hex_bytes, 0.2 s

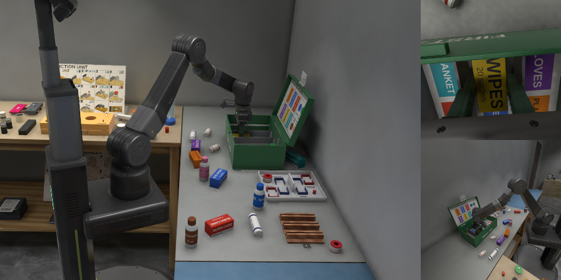R 173 782 1771, 0 100 -1, -6 1 100, 39. Base. Camera 1642, 2 42 91, 100 -4 0

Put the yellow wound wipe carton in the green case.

80480085E7EC8098008EB800800800
